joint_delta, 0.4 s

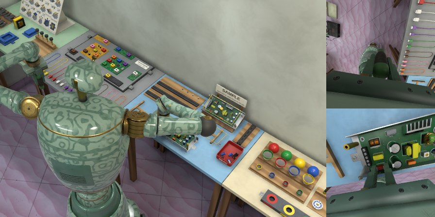R joints 77 78 -91 136 -139 93 -119, 330 -315 37, 0 -1 -100, -47 -88 1, 19. L joints 153 84 -122 131 153 -127 145, 338 357 257, 0 -1 -100, 78 -62 1, 29. Torso joints 279. Base. Camera -897 -521 1602, 66 11 -75, 20 -98 2

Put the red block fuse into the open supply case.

R491495496490495488504482 L499497500498499502499490 B500500500
